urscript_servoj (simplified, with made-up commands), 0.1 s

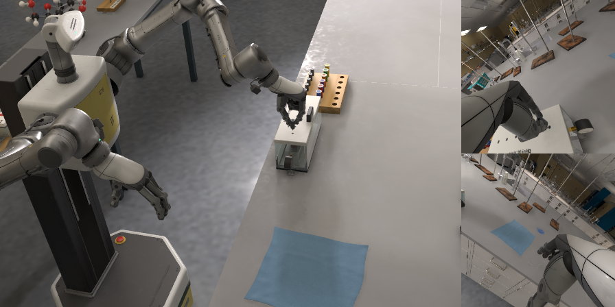R joints 100 107 -72 90 -76 79 -172, 520 -499 303, 0 0 -100, 100 0 0, 104, tips 9 -10 133, 25 112 135, 7 113 135, -11 113 131. L joints 121 41 -112 93 86 -62 93, 750 66 168, 0 0 -100, -96 -27 0, 0, tips 17 -39 134, 17 -62 135, 7 -49 67, -11 -46 60. Torso joints 642. Base. Camera 1076 -1347 1184, -28 74 -61, 95 28 -9
right: servoj([1.7366, 1.8659, -1.2597, 1.5710, -1.3318, 1.3829, -2.9993])
right: rq_move(0)
right: set_thumb([0.009, -0.010, 0.133])
right: set_index([0.025, 0.112, 0.135])
right: set_middle([0.007, 0.113, 0.135])
right: set_ring([-0.011, 0.113, 0.131])
left: servoj([2.1192, 0.7105, -1.9567, 1.6204, 1.5040, -1.0826, 1.6314])
left: rq_move(255)
left: set_thumb([0.017, -0.039, 0.134])
left: set_index([0.017, -0.062, 0.135])
left: set_middle([0.007, -0.049, 0.067])
left: set_ring([-0.011, -0.046, 0.060])
set_torso([0.642])
set_base([0.000, 0.000, 0.0000])

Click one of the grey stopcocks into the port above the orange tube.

left: servoj([2.1157, 0.7111, -1.9586, 1.6251, 1.4977, -1.0800, 1.6377])
left: set_thumb([0.020, -0.075, 0.116])
left: set_index([0.025, -0.027, 0.116])
left: set_middle([0.007, -0.049, 0.068])
left: set_ring([-0.011, -0.046, 0.061])
